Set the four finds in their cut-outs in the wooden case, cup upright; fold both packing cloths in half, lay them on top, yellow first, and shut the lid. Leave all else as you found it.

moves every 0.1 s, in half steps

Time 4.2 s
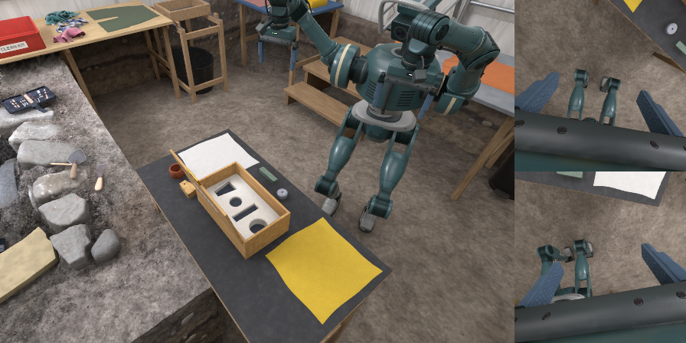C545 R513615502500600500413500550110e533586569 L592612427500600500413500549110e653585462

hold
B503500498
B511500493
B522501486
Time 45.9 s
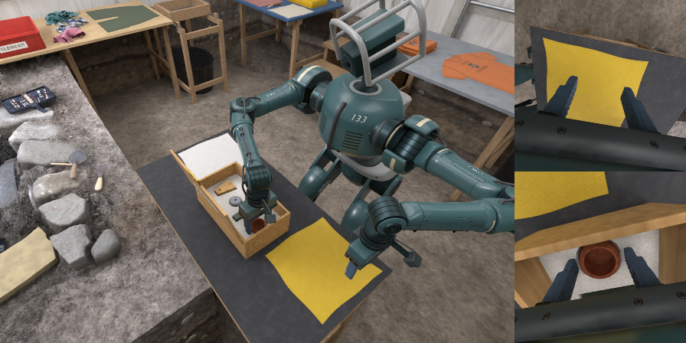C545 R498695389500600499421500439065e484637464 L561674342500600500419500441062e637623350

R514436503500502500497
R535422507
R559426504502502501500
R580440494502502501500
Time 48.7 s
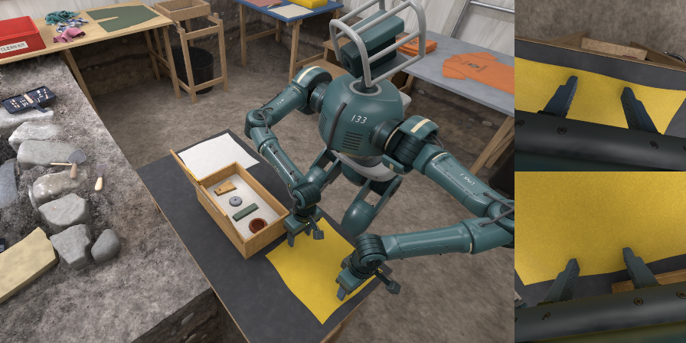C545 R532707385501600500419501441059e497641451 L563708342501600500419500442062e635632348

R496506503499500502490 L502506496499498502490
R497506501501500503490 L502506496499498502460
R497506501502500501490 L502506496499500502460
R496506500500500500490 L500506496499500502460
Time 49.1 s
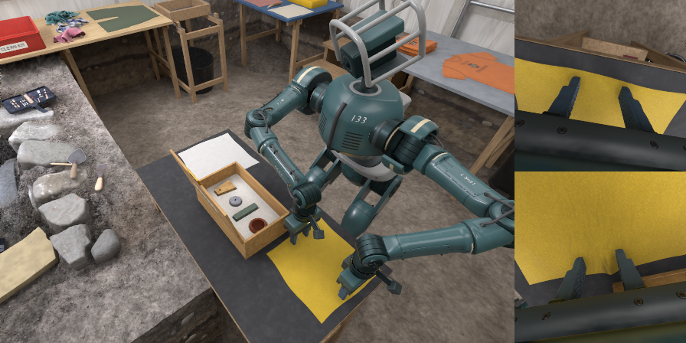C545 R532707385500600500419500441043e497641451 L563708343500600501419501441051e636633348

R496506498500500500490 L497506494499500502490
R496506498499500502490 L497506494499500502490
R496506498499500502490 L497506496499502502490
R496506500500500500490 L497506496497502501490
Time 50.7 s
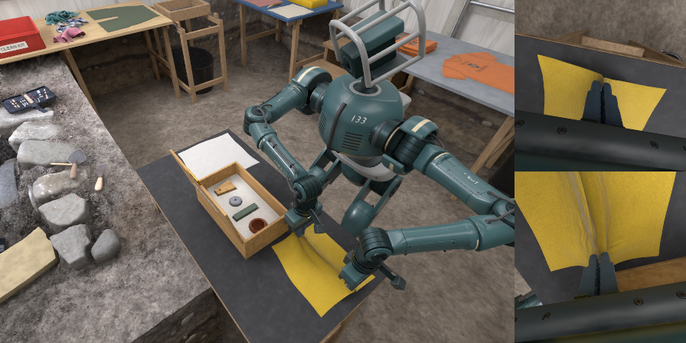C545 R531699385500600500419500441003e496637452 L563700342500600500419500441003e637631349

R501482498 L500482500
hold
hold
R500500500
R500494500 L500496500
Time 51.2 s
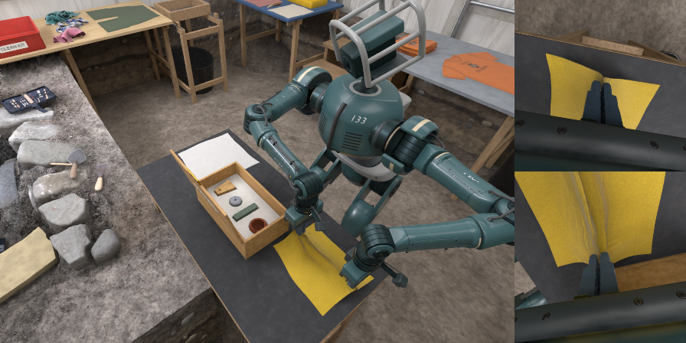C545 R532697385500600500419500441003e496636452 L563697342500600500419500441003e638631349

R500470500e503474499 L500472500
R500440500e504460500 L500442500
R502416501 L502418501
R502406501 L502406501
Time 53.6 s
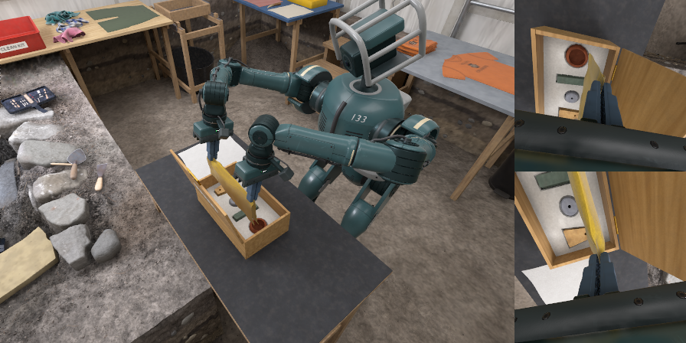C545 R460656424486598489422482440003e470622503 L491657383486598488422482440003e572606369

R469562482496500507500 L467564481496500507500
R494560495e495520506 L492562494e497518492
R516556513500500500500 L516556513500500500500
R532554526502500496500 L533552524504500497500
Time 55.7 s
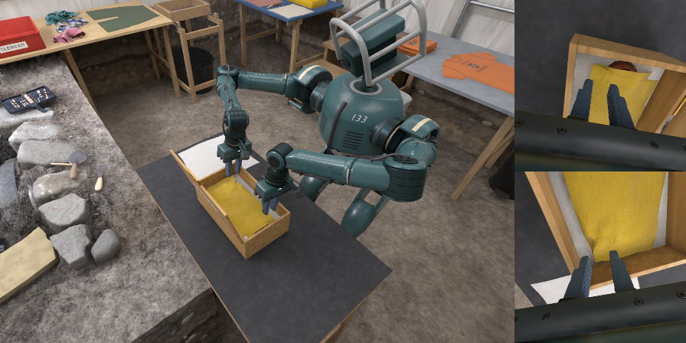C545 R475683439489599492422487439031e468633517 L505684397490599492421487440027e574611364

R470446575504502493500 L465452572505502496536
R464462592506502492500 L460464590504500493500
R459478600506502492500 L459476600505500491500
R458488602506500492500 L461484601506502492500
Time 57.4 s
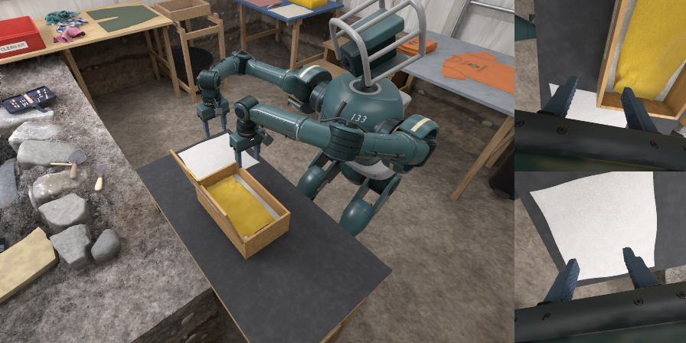C545 R456673482500600500420500441062e477635552 L488674440500600500420500440063e549612395

B502479498
B502473498
B502469499
B502467499
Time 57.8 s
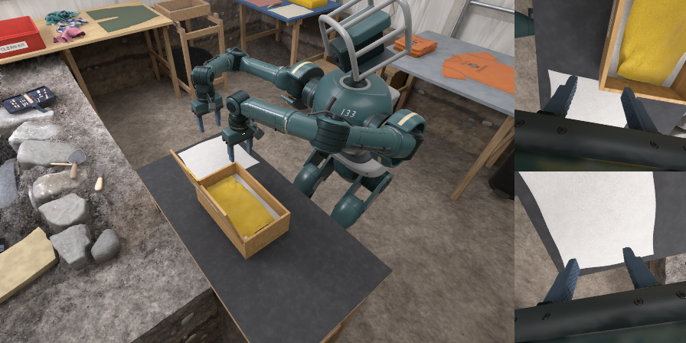C545 R449673490500600500419500441062e470635561 L480674449500600500419500441063e541612403

B502467498
B502468498
B502472498
B501477498
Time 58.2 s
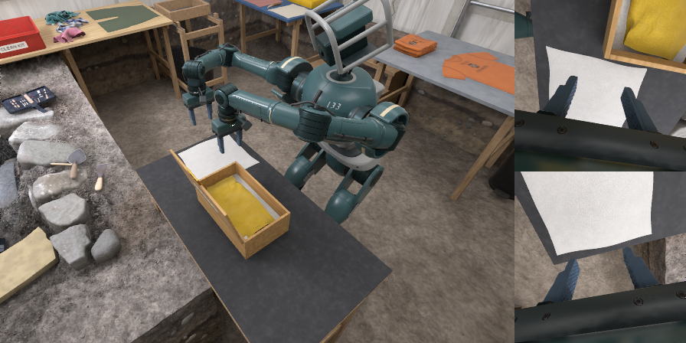C545 R440673501500600500419500441062e462635572 L471674460500600500419500441063e531612414

B501483499
B500491500
hold
hold
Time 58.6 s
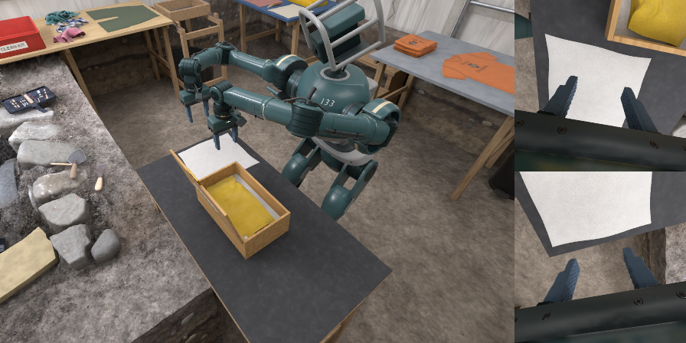C545 R437673505500600500419500442062e459635576 L468674463500600500419500441063e528612418

hold
hold
hold
hold
R501526498 L500526500
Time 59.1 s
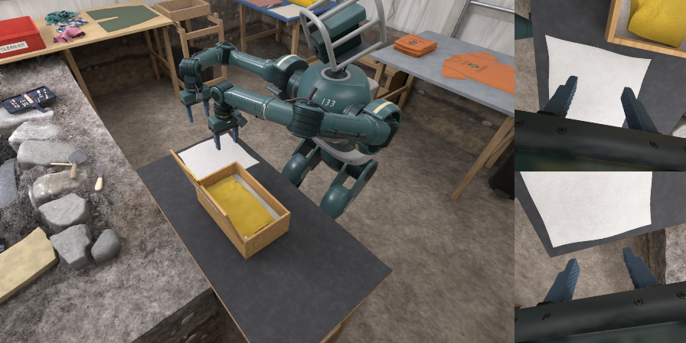C545 R437673505500600500419500442062e459635575 L468674463500600500419500441063e528612417

R504554497 L503554499
R504580497 L503580499
R505592496 L503592499
R505598496500498500500 L503598499
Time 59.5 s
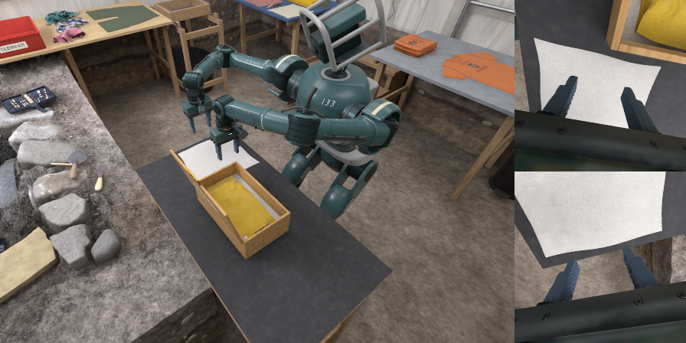C545 R438688504500600500419500442062e459639576 L469689463500600500419500441063e526619416

R505594498 L503594499500498500500
R503574499 L503574499
R500552500 L500554500
R500538500 L500538500
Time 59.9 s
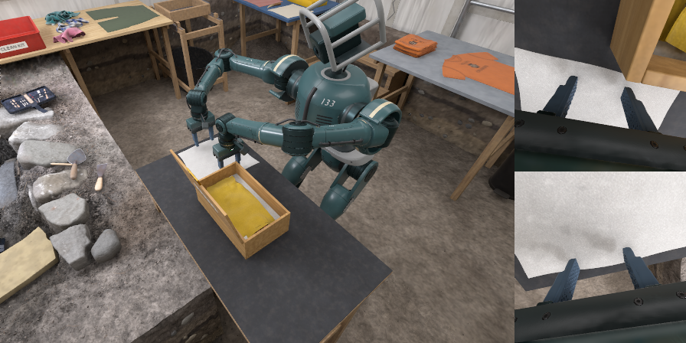C545 R439704504501600500419500441062e459643576 L469705463500600500419500441063e524627416

R500530500 L500528500
R500516500 L500516500
hold
hold
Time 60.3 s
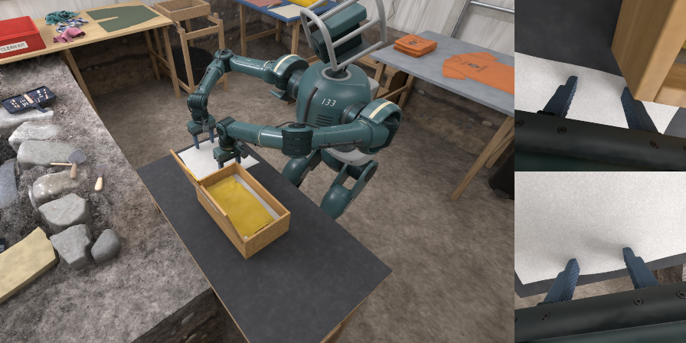C545 R439707504500600500419500441062e459643576 L469708463500600500419500441063e524629416

R499508502500500500490 L501508498500500500490
R499506502500500500490 L502508496500500500490
R499506502500500500490 L502508496500500500490
R497506501500500500490 L499508497500500500490
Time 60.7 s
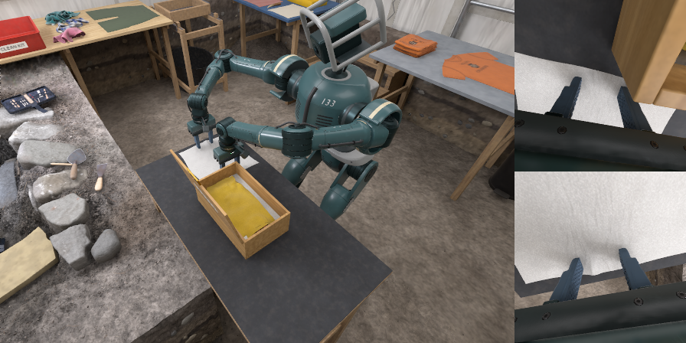C545 R439707504500600500419500441052e459643576 L470708463500600500419500441052e524629416

R497506501500500500490 L499508497500500500490
R497506501500500500490 L501508498498500499490
R499506502500500500490 L501508498498500499490
R499506502500500500490 L499508497500500500490
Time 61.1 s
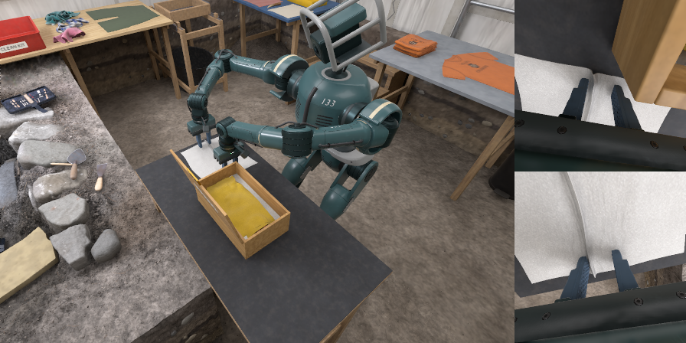C545 R439707504500600500420500441033e459643576 L470708463500600500419500441034e524629416

R499506502500500500490 L499506497500500500490
R497506501500500500490 L499508497500502500490
R497506501500500500490 L499508497500500500490
R497506501500502500492 L501508498500500500492
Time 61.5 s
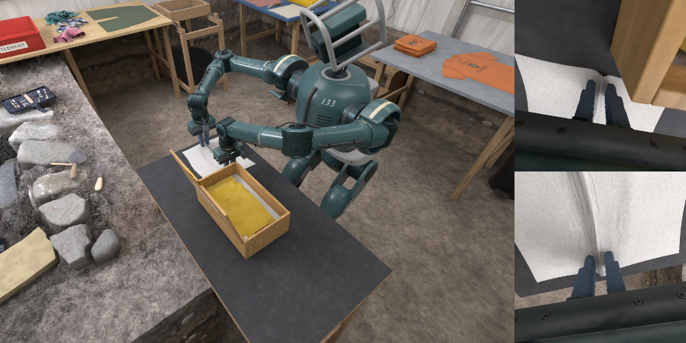C545 R439707504500600500420500441014e459643576 L469708463500600500419500441015e524629416

R499506502500502500493 L501508498500500500492
hold
R499506502501500498495 L501508498498500499495
L501506498
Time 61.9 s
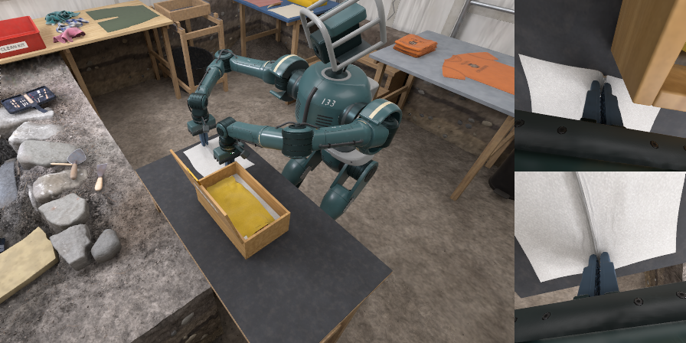C545 R439707504500600500419500441003e459643576 L469708463499600500419499441003e524629415

R497496501 L501496498
R500484500e499490502 L500484500
R500468500e498484504 L498468499
R500458500 L500458500
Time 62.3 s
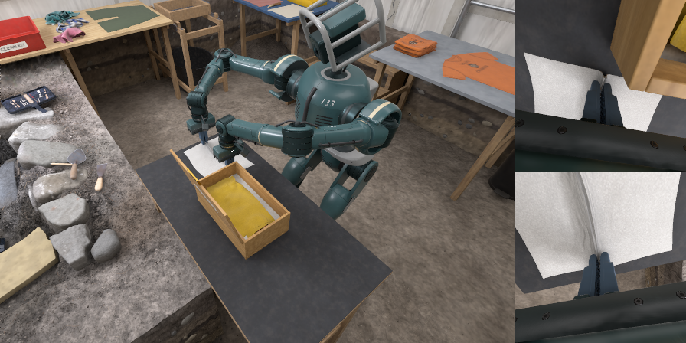C545 R439704504500600500419500441003e459642576 L469705463500600500419500441003e524627416

R501460498 L500460500
R501468498 L499468502
R501482498 L499482502
R500494500 L500492500
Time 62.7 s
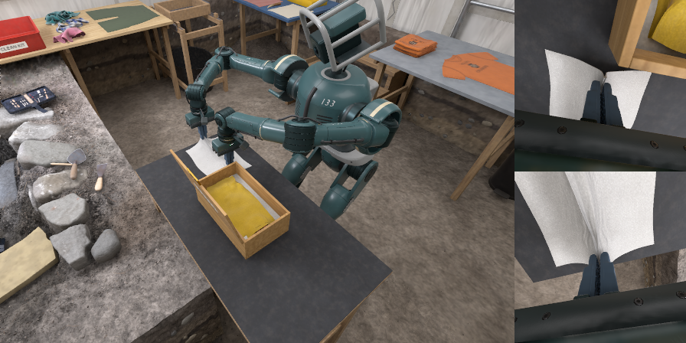C545 R439697504500600500419501441003e459640576 L469698463500600500419500441003e525624415

hold
hold
hold
R500470500 L500472500
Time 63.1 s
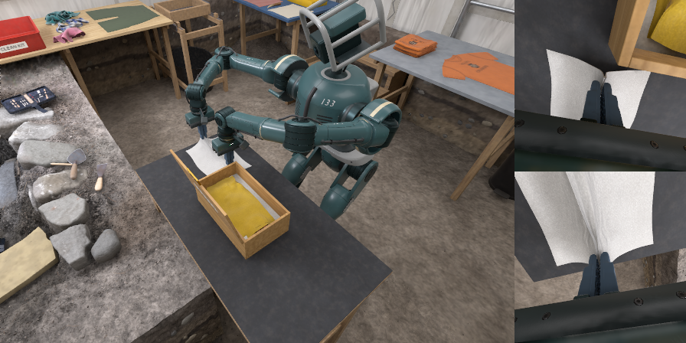C545 R439696504501600501419501441003e459640576 L469697463500600500419500441003e525623415

R500438500 L500440500
R503414499 L502416501
R501406498 L502406501e514452507
R500402500 L500400500e515450510
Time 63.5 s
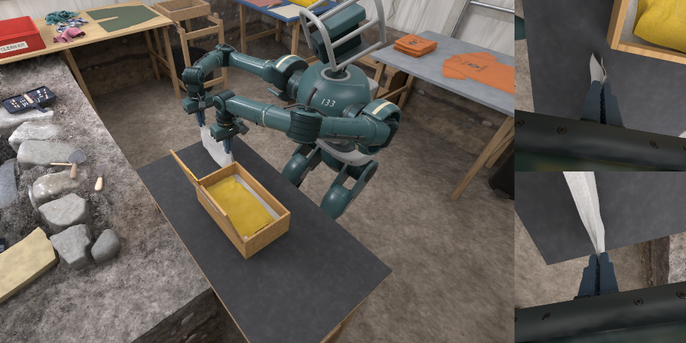C545 R439678504500600500419500441003e459637576 L469679463500600500419500441003e528616416

R502400501500498500500 L500400500e515454510
R501400498 L501400498e514458512
R502404492 L504406493e517462511
R511424465500500500500 L511424465499500502500
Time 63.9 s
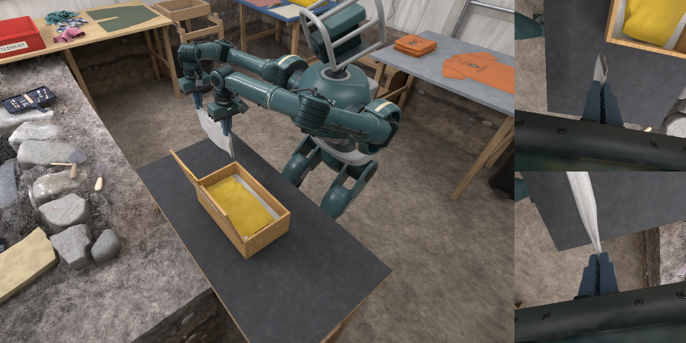C545 R439657503500600500419500441003e457631571 L470658462500600500419500441003e531606418

R522448432497498501500e482456443 L521446434498498504500
R528472407496498503500e483450433 L527470408496498503500
R529486396497498505500e483460424 L531488397496498503500
R531496392497498505500e483472415 L531496392495498504500
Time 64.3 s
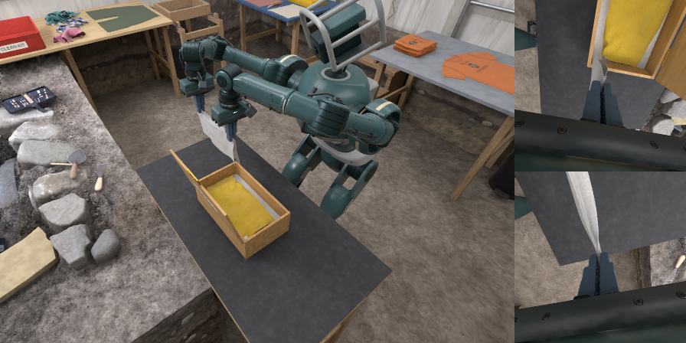C545 R445651483497600499420497440003e453622557 L475652442497600498420496440003e540602406

R534498391495498504500e488476410 L533496393495498504500
R536498392495498506500e494478411 L535498394495498504500
R535498394495500506500e500480410 L535500394495500504500
R534500391495500506500e505482408 L536500392495500506500
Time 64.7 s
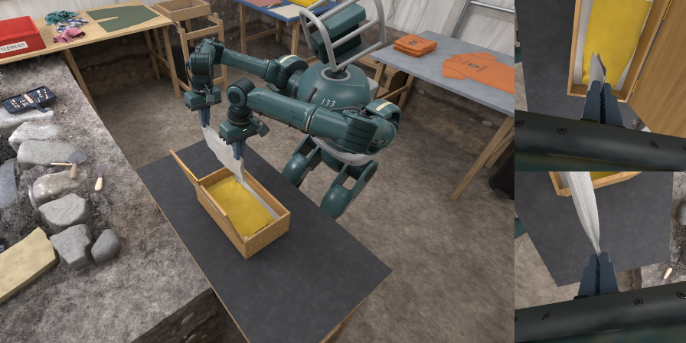C545 R452651460493600496421492439003e452617537 L483652419493600495421492439003e553603392

R536500392495500506500 L535500394495500506500
R535500394495500506500 L535500394495500506500
R532502395493500505500 L532502395495500504500
R524512398495500506500 L524512398495498506500
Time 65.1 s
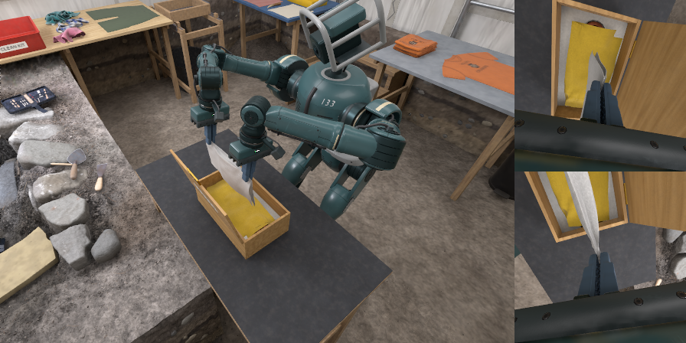C545 R459651437489599492421487440003e455614517 L490652396489599492421487440003e567606381

R510522404494500508500e527500422 L510524404494498508500
R486540423493500510500e518510448 L486540423491500509500
R470554446491500509500 L469554448492500507500
R474562473 L474560475495500504500
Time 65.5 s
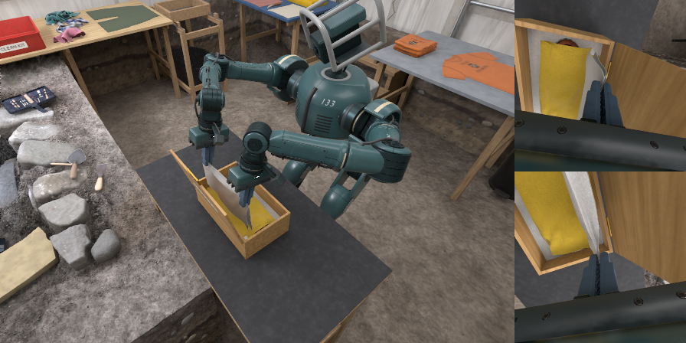C545 R457661422484598488422480441003e459617503 L486662382484598487422480440003e571612377

R493560496 L493558496e499518493
R517556515500500500500e484532514 L518554514500500500500e514512489
R531552527503500499500 L534550526503500499500e522510489
R540552532504500497500 L542550533504500497500e525516486
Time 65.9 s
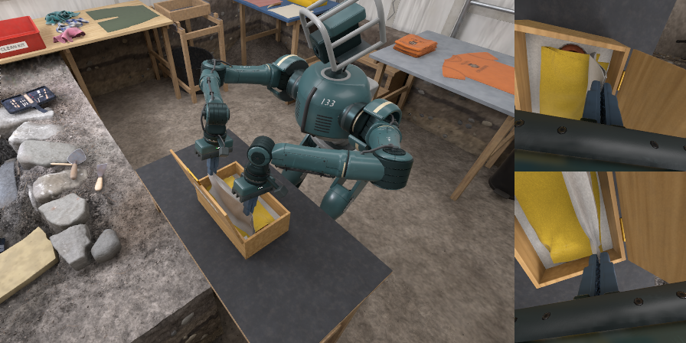C545 R461673425484598488422480440003e456623505 L491673385484598488422480440003e573615375

R545552535505500496500 L545550535505500496500e524516488
R549552537503498495500 L546552537505500496500
R548550538503500495500 L546552537503500495500
R543548534505500496500 L543548534502500496500
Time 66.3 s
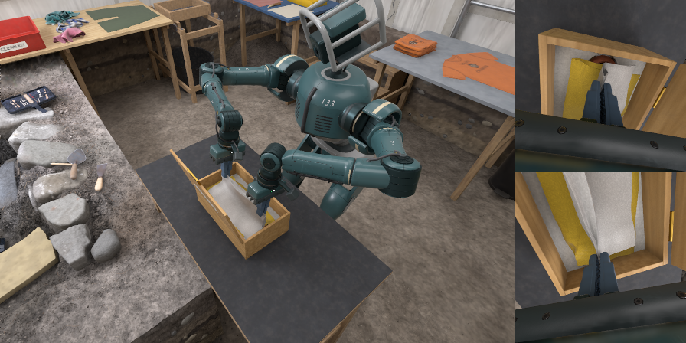C545 R471683433488599490422484440003e453628510 L501684393488599490422484440003e578619372

R537546528 L536546530502500496500
R526540520501500498500 L526540520
R514534512501500498514 L514532512501500498514
R506518505 L506518505
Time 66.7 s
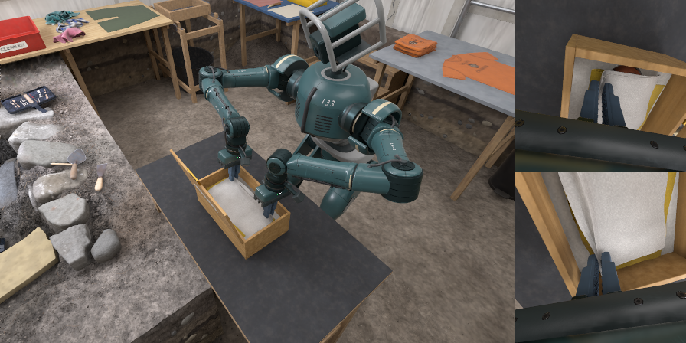C545 R476691437489599492421486440011e452632511 L506692396489599491421486440012e580622371

R502506501 L502508501
R500500500
hold
hold
R500472500 L500470500500504500500
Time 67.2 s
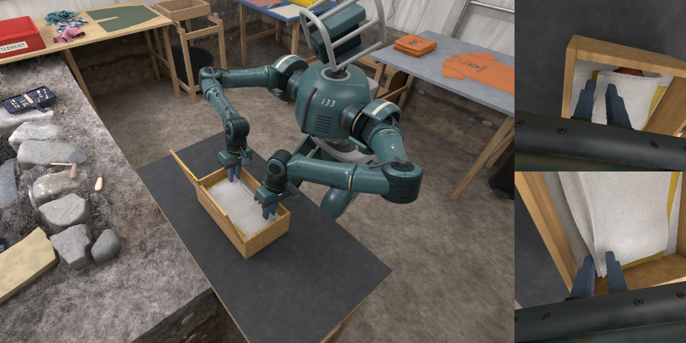C545 R476691437489599492422487439017e452633511 L506692396489599491421486440017e580623371

R498442504500500500540 L498440499498510499500
R491430527501500498540e497464528 L488426498497516496500
R482438552502500496540e490468554 L475430496495520493540
R473454578503500495540e485478580 L466440496493526492540
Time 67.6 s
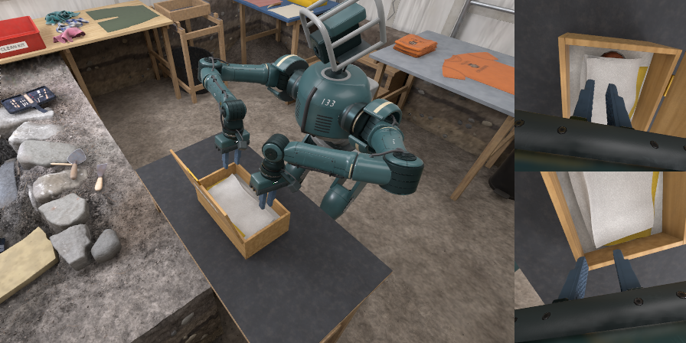C545 R473678444491599492421488439041e451626517 L502677396491599490414487451022e578617373

R466468595505500494540 L466450496490532493540
R463480602506500492540 L464456495489536492540
R462488604506500492540 L464456495489536492540
R462494604506500492536 L463458494488536494539
